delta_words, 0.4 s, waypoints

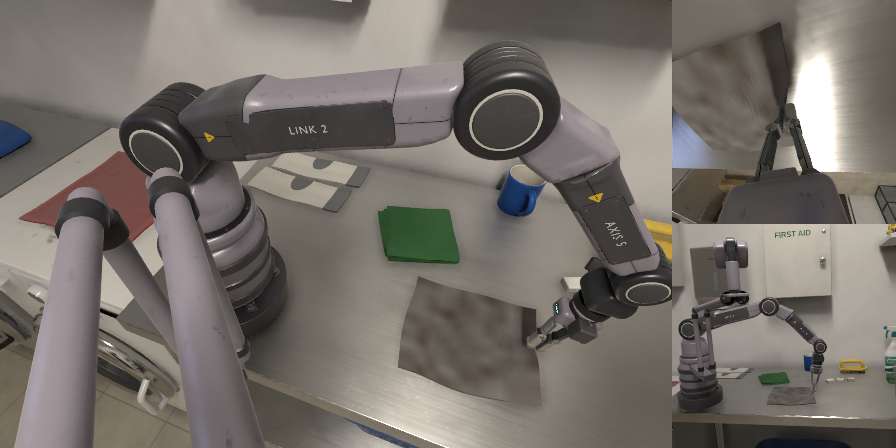R 325 527 260, -15 99 6, 94 16 -31, 3. Camera 569, 0 71 70, 100 0 0

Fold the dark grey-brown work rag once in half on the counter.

R left 23 up 25 away 7 tipright 1 open 2
